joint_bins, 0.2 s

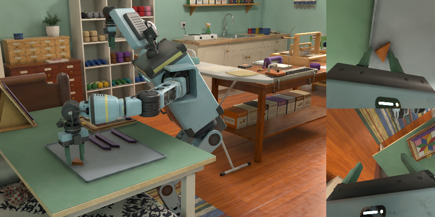R joints 52 128 17 108 140 -110 26, 293 -403 1196, 0 0 -100, 0 100 0, 110. L joints 118 54 -85 62 87 -90 117, 603 493 848, 0 0 -100, -94 -33 0, 46. Torso joints 337. Base. Camera 646 1889 1455, -28 -92 -28, -96 29 -1

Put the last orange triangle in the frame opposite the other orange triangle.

128 128 128 128 128 128 128 255 128 128 128 128 128 128 128 65 128 128 128 128
